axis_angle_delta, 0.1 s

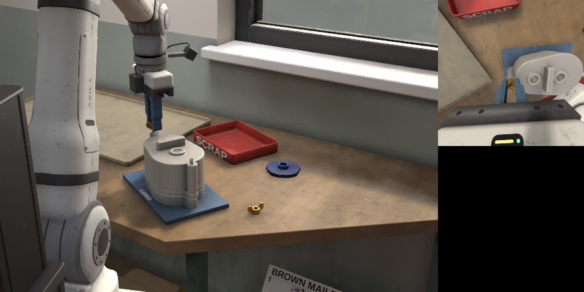R 524 1 128, 0 -1 -100, -77 -64 1, 15. Camera -571 -336 573, 90 16 -40, 18 -98 0

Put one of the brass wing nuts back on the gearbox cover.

position: 0.0 0.0 -0.5; rotation: -0.12 -0.93 0.36 0.1; gripper: 0.0
